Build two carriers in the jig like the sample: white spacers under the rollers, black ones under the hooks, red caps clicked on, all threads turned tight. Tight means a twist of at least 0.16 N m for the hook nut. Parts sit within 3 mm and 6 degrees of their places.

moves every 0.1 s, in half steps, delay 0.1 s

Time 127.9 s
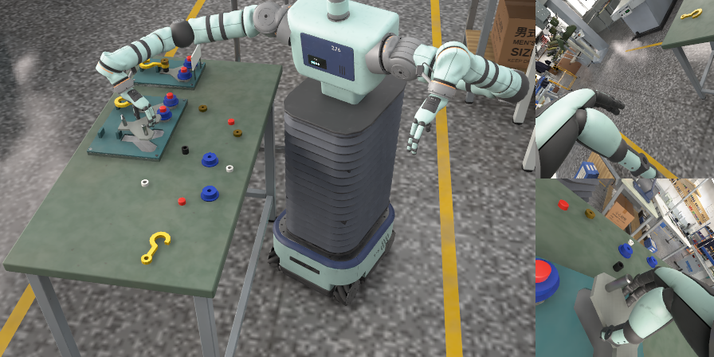C542 R393791640501600500579499439045t513508605i517569605m503561605e420749706 L588738545501600500557500582081t513510603i518411604m503411605e657732594

hold
R504496503500500502500
R508504501495500507500t500521497i501489499m500491497
R510512501488500513500
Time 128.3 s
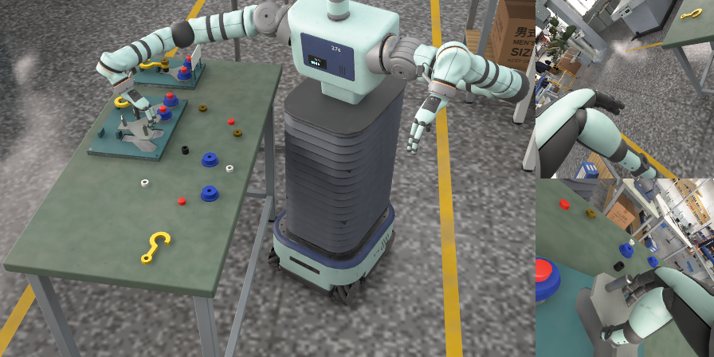C542 R393791640500600500579500439045t513508605i517569605m503561605e420749706 L588738545501600500557500582081t513510603i518411604m503411605e657732594

R510520503490500511500
R506524503495500507500
R502524502
R502522502498500500500
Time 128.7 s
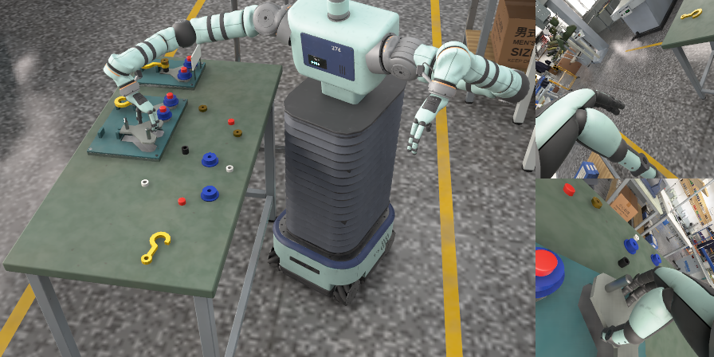C542 R394796640492600494579503439045t512508604i518569605m503561605e421752712 L588738545501600500557500582081t513510603i518411604m503411605e657732594

R502510500
R502500502
hold
hold
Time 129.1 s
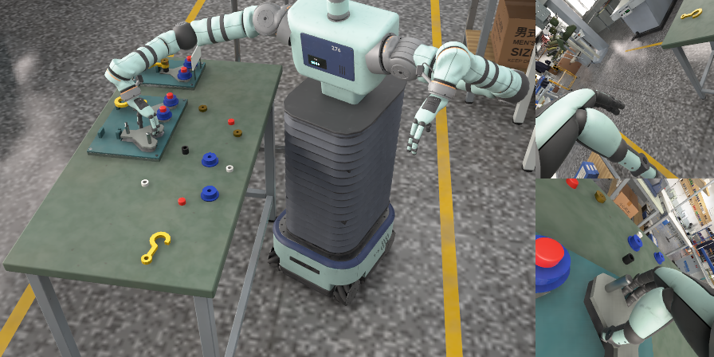C542 R394800640493600494579502439045t512508604i518569605m503561605e422754712 L588738545501600500557499582081t513510603i518411604m503411605e657732594

hold
hold
R502494500
R502494498
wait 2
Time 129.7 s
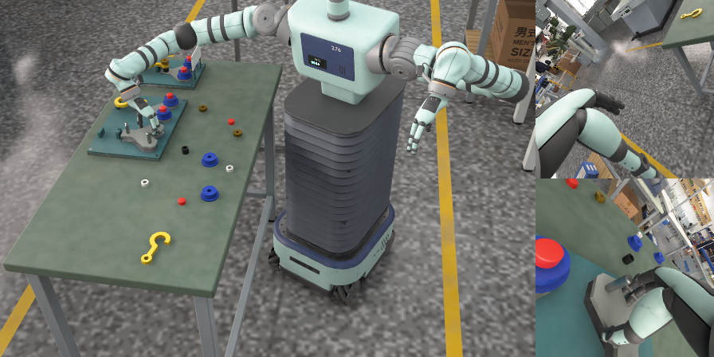C542 R394800639493600494579502439045t512508604i518569605m503561605e422754711 L588738545501600500557500582081t513510603i518411604m503411605e657732594

Rt502521497
hold
R500500502
R499504504498504500500
R499508504
R499510504500502500500
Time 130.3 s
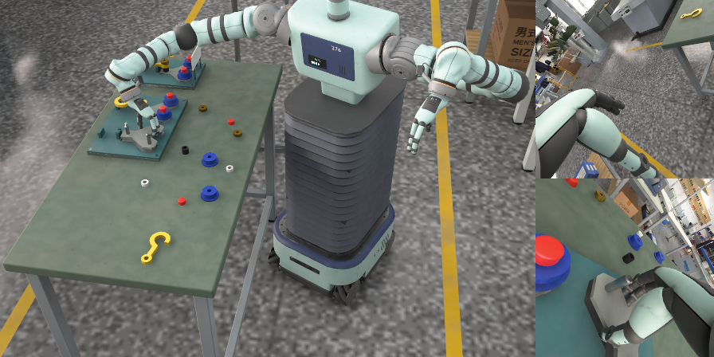C542 R394801640493600493578502438045t512508605i518569605m503561605e422754712 L588738545501600500557499582081t513510603i518411604m503411605e657732594

R498506502t501511499i500495500m500495499
R497500504t499500500i500499500m500499500
R498498502t500499500i500501500m500501500
R500498498t500499500i500501500m500502500
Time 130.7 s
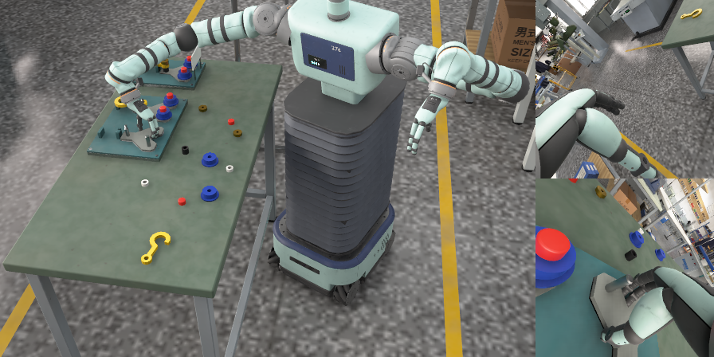C542 R393803640493600493578501437046t512507604i518569605m503562605e422755711 L588738545501600500557500582081t513510603i518411604m503411605e657732594

R503498496i500501500
R504498499i500501500
R506498503
R505498505t500501500i500501500
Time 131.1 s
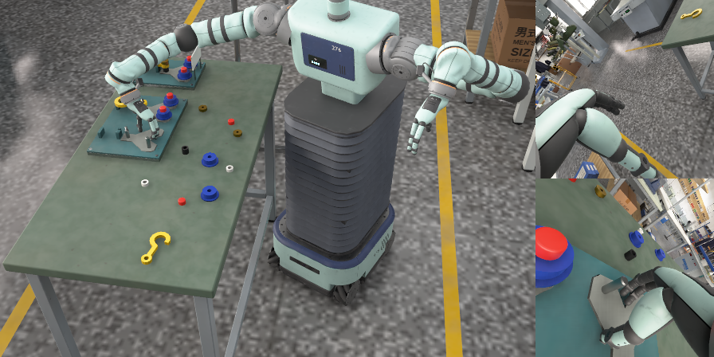C542 R394803639493600493578501437049t512506604i518570605m503564605e422756711 L588738545501600500557500582081t513510603i518411604m503411605e657732594

R503498506
R499498508i501501500
R497498506t500501500
R496498501
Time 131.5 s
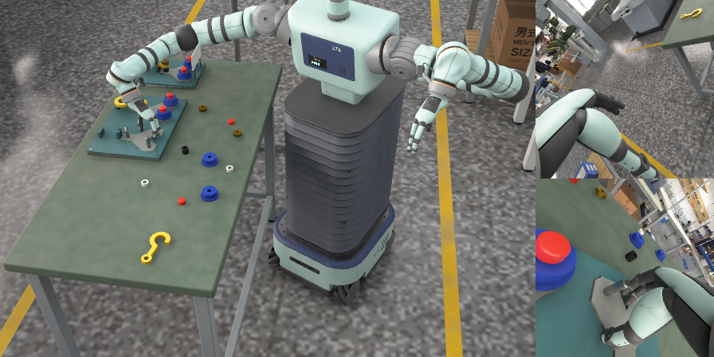C542 R394803640493600493578501437049t512506604i518571605m503564605e422755712 L588738545501600500557500582081t513510603i518411604m503411605e657732594

R498498498
R502498498
hold
R502498500i499500500
